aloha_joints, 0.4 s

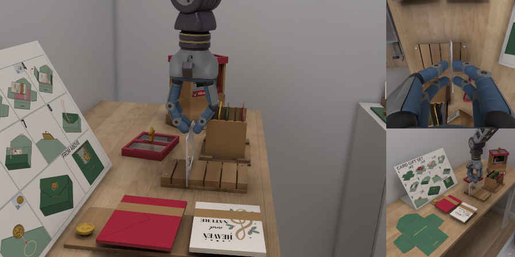R joints 25 29 107 -1 45 -24, 772 -230 121, 0 -1 -100, 100 -1 0, 7, tips 18 -11 147, 18 12 147, -18 12 147, -18 -12 147. Torso joints 380. Camera 686 608 383, 9 -95 -31, -99 -11 4
[0.444, 0.504, 1.860, -0.011, 0.777, -0.426, 0.05, 0.018, -0.011, 0.147, 0.018, 0.012, 0.147, -0.018, 0.012, 0.147, -0.018, -0.012, 0.147, 0.380]

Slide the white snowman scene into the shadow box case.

[0.443, 0.522, 1.870, -0.007, 0.752, -0.430, 0.05, 0.018, -0.011, 0.146, 0.018, 0.011, 0.147, -0.018, 0.012, 0.147, -0.018, -0.012, 0.147, 0.380]
